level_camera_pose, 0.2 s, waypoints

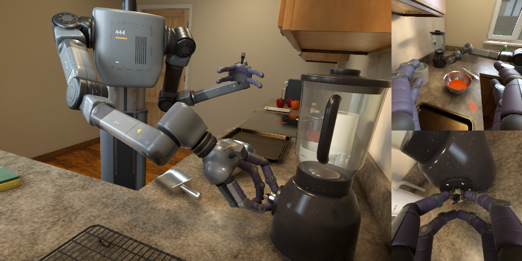R 184 297 558, 79 61 -4, -48 58 -66, 25, tips 22 -22 175, 22 23 175, -22 7 170, -22 -7 170. L 190 52 1124, -17 13 -98, -99 -2 16, 151, tips 22 88 176, 22 -88 176, -22 -88 176, -22 88 176. Camera 372, 2 25 97, 100 -7 0
R546574389579561496452558434025t500500500i500500500m500500500r500500500 L548513531483513402401498516151t500500500i500500500m500500500r500500500

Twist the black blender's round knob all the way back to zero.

R546574389574566488448545427011t500524489i500464483m500482491r500518491
